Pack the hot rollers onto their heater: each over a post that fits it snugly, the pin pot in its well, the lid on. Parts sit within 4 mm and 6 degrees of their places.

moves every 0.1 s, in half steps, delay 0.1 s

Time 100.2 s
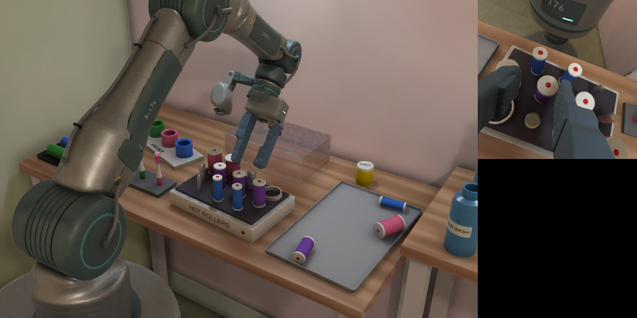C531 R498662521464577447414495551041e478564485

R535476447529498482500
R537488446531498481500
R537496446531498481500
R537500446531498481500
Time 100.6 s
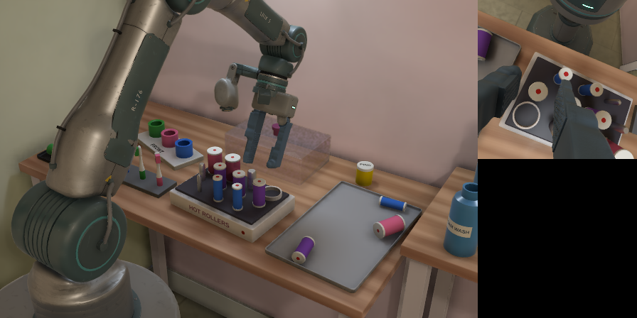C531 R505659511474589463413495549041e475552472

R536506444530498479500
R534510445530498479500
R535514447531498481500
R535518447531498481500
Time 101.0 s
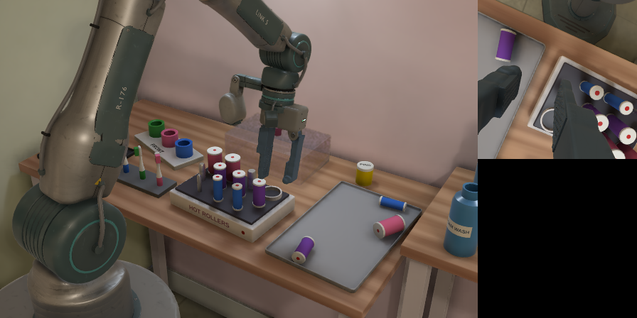C531 R513661500487598484412497547041e470541456

R536524447530498480500
R532530449530498480500
R531538452531498482500
R530546453529498483500
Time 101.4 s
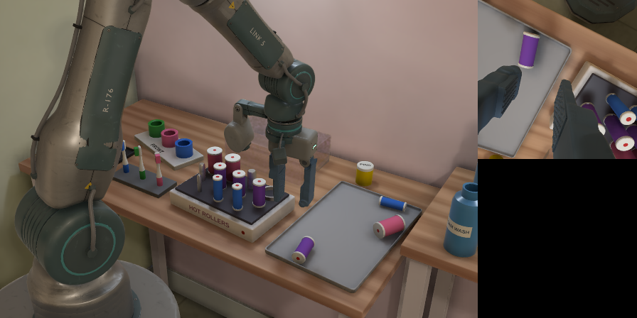C531 R520667489501600506411498545041e466536444

R527550460523498484500
R520550470516498487500
R513548480510500493500
R505542488504500496500
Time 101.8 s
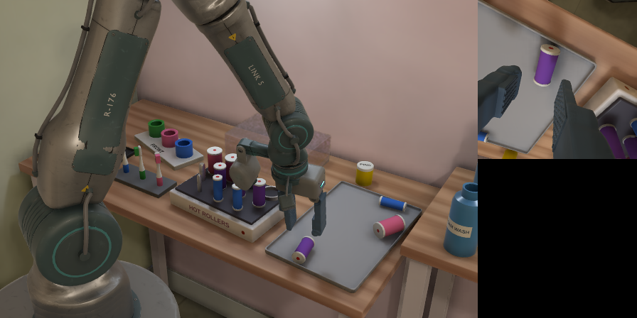C531 R526679481510597522410499544041e473538440

R500526496
hold
R496498500502500499500
hold
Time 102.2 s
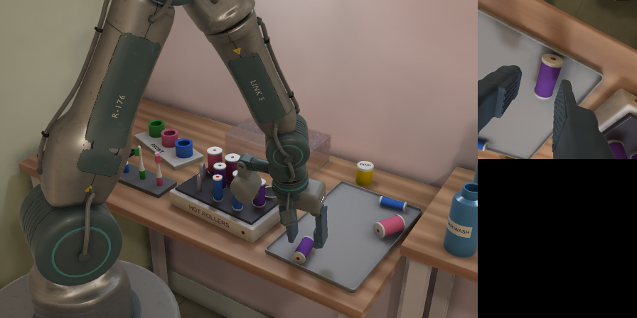C531 R527683480511597523410500544041e476539441

hold
R500498500
hold
hold
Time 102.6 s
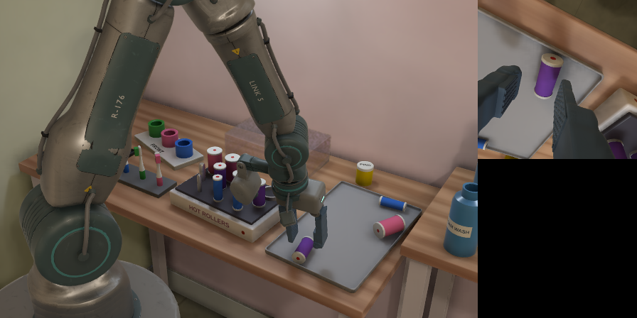C531 R527683480511597523410500544041e476539441

R496498502
hold
hold
hold
R499508498
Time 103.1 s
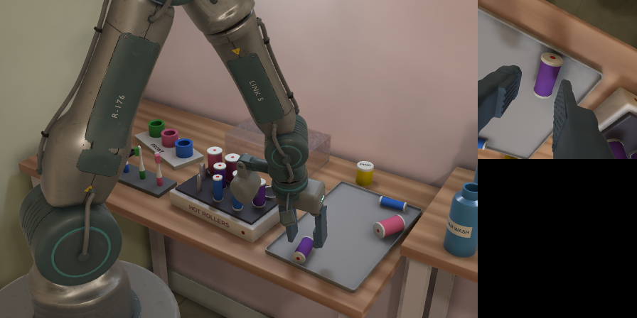C531 R526683481511597523410500544041e476539441

R499520498
R499530498
R497532499
R497530499
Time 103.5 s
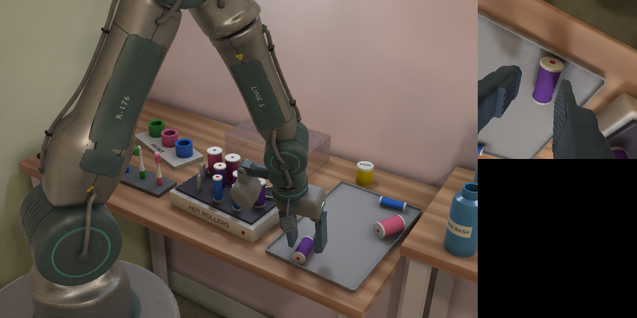C531 R527687481511597523410500544041e479541443

R498522501
R498514501
R497506499
R497502499
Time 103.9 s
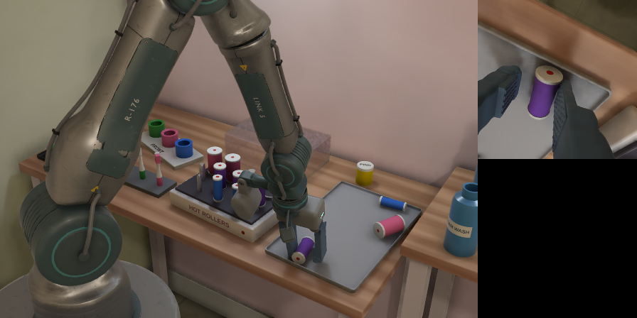C531 R527692481511597523410500544041e483544445

hold
hold
R497498499500500500460
hold
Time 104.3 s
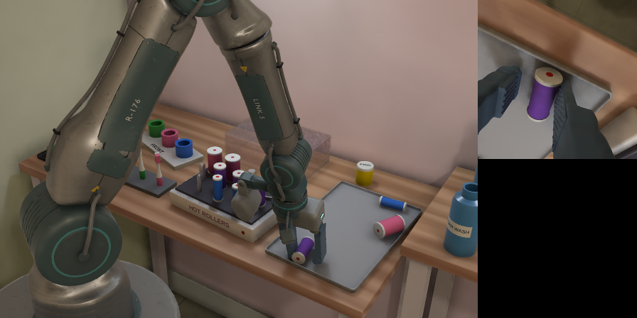C531 R527693481511597523410500544041e484544446

hold
hold
R497496499
R497488499
